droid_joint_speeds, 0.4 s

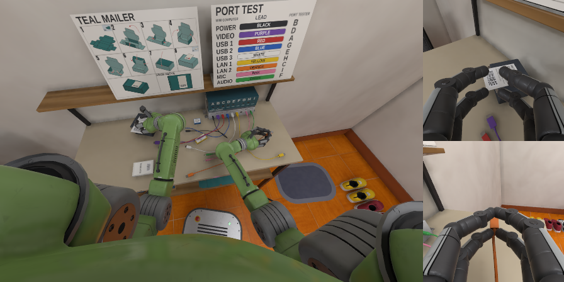R joints -31 -31 79 35 68 101 -22, 538 -212 140, 58 -80 -16, -81 -58 -5, 0, tips 18 -3 146, 18 6 146, -18 10 148, -18 -7 147. L joints 0 -33 70 73 93 100 -58, 496 405 187, 31 83 -47, 94 -35 0, 13, tips 18 15 146, 18 -14 147, -18 -14 147, -18 15 147. Torso joints 700. Base. Camera 101 10 732, 52 7 -85, 13 -99 0

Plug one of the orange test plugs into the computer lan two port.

[0.29, 0.01, -0.06, 0.15, 0.17, -1.18, 0.29, 1.00, 0.000, 0.000, 0.000, 0.000, 0.000, 0.000, 0.000, 0.000, 0.000, 0.000, 0.000, 0.000, 0.00, 0.00, 0.00, 0.00, 0.00, 0.00, 0.00, 0.90, 0.000, 0.000, 0.000, 0.000, 0.000, 0.000, 0.000, 0.000, 0.000, 0.000, 0.000, 0.000, 0.000, 0.000, 0.000, 0.000]
